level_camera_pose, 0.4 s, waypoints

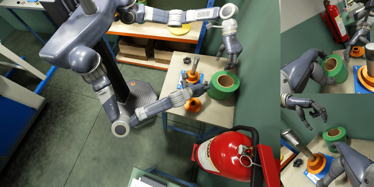R 193 726 415, 4 63 77, 99 8 -11, 96, tips 15 -22 117, 21 116 118, 4 119 117, -12 116 116, -28 113 96. L 334 637 465, -9 96 -25, -21 22 95, 72, tips 15 -3 124, 24 -90 125, 6 -91 125, -10 -41 66, -21 -39 60. Base. Camera 835, -15 88 45, 99 17 0
R548682354504563577599508489096t500500500i500500500m500500500r500500500l500500500 L584659366491596475479522595072t500500500i500500500m500500500r500500500l500500500 B500500500

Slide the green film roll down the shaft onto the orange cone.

R547680344502584555600504491096t500499500i500499500m500497503l499501500 L587668364504597475484525595072
